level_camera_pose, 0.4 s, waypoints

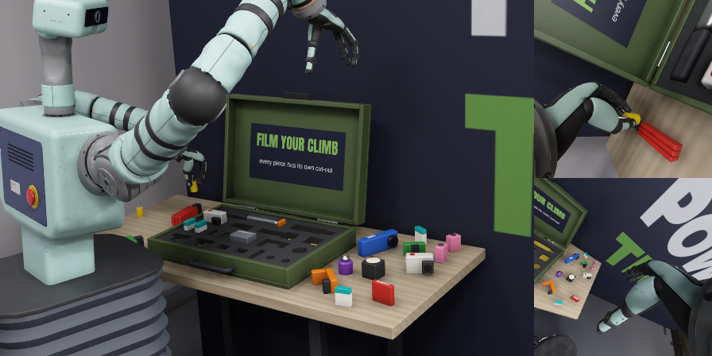R 100 255 1558, 0 100 0, 80 0 61, 81, tips 13 -10 103, 18 89 104, 3 90 105. L -244 662 2219, -13 98 17, -79 0 -61, 11, tips 13 -28 105, 18 -50 105, 3 -52 106. Base. Camera 780, -2 29 96, 100 6 0
R525564640500600500580500561081t500500500i500500500m500500500 L439666805487598517421500439011t500500500i500500500m500500500 B500500500

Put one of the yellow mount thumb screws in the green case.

L437665793487598516423500436000t500488496i500506498m501506498
